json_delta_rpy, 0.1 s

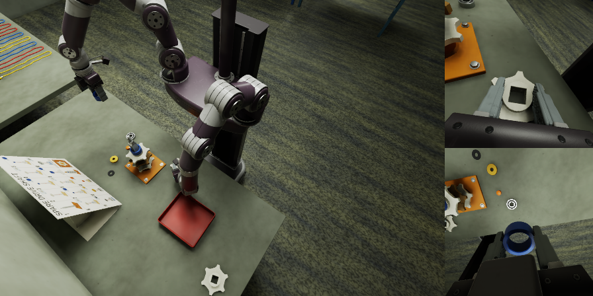R 324 -395 315, 0 1 -100, -3 -100 -1, 47. L 289 -16 30, -42 -70 -57, -86 52 0, 46. Base. Camera 585 408 1001, -45 -27 -85, -57 82 4

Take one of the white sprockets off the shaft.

{"right": {"position": {"x": 0.4, "y": -0.1, "z": 0.0}, "grip": 0.39}, "left": {"grip": 0.38}}
